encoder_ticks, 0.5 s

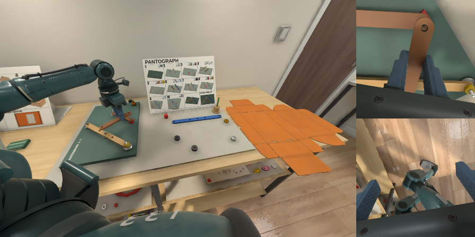R joints 85 109 -74 131 -81 98 -100, 247 -431 112, 0 0 -100, -84 -55 0, 110. L joints 114 82 -110 101 94 -93 4, 400 454 91, 0 0 -100, -25 -97 0, 22. Torso joints 308. Base. Camera 108 34 428, 72 31 -63, 40 -92 0
3017,3293,1210,3542,1128,3160,905,110,3343,2978,797,3200,3117,990,2097,22,308,0,0,2048

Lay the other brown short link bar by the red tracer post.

3017,3292,1210,3542,1128,3160,905,110,3330,2979,792,3204,3111,1005,2098,12,308,0,0,2048
